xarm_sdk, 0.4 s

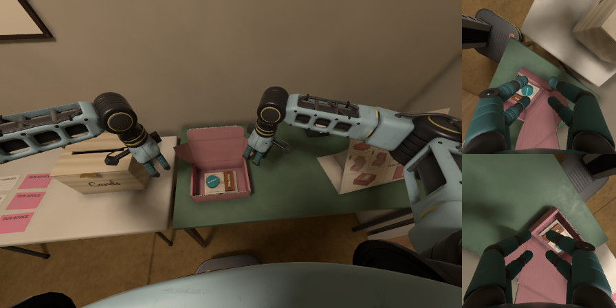R 443 -142 213, 3 5 -100, -70 72 2, 21, tips 19 -19 131, 19 18 131, -19 18 131, -19 -18 131. L 437 179 235, 2 -6 -100, 86 50 -2, 29, tips 19 21 131, 19 -24 132, -19 -22 131, -19 23 132. Base. Head -8 55. Camera 125 -10 704, 57 -8 -82, -14 -99 0
right.set_servo_cartesian([442.6, -141.9, 212.8, 178.9, 3.3, -135.8])
right.set_gripper_position(159)
right.move_thumb(19.0, -18.9, 130.9)
right.move_index(18.6, 18.2, 131.2)
right.move_middle(-18.6, 18.4, 130.9)
right.move_ring(-18.6, -18.1, 131.2)
left.set_servo_cartesian([436.6, 178.5, 234.6, -179.0, 3.6, 120.3])
left.set_gripper_position(221)
left.move_thumb(18.6, 21.2, 131.2)
left.move_index(18.6, -24.1, 131.7)
left.move_middle(-18.6, -22.0, 131.4)
left.move_ring(-18.6, 22.5, 131.5)
base.move(0.0, 0.0, 0.0)
head.move(-7.9, 55.0)

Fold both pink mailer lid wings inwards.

right.set_servo_cartesian([458.0, -168.5, 242.2, 179.2, 4.6, -115.6])
right.set_gripper_position(164)
right.move_thumb(19.0, -19.1, 131.0)
right.move_index(18.6, 18.7, 131.3)
right.move_middle(-18.6, 19.0, 131.2)
right.move_ring(-18.6, -18.6, 131.4)
left.set_servo_cartesian([488.9, 145.9, 246.3, -179.5, 5.4, 101.1])
left.set_gripper_position(85)
left.move_thumb(18.6, 15.2, 129.6)
left.move_index(18.6, -15.2, 130.1)
left.move_middle(-18.6, -14.2, 129.8)
left.move_ring(-18.6, 14.4, 129.9)
base.move(0.0, 0.1, 0.0)
head.move(-7.8, 55.0)
